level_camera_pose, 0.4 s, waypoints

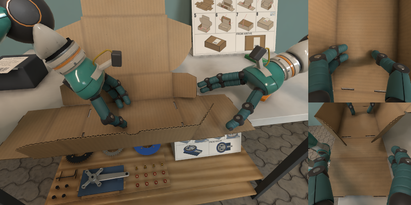R 156 234 291, -84 53 -13, -15 0 99, 126, tips 0 -76 145, 12 75 146, -12 74 146. L -78 242 267, 45 88 13, 13 7 -99, 52, tips 0 35 146, 12 -34 147, -12 -33 147. Base. Head -8 39. Camera 1045, 0 63 78, 100 0 0
R539558323416553487485500599126t500500500i500500500m500500500 L480561317545588513513507401052t500500500i500500500m500500500 B500500500 E500500

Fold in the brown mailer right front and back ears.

R539558323416553488485500599123t500506502i500492503m500494502 L481564317545588514514508401051t500498501m500499501
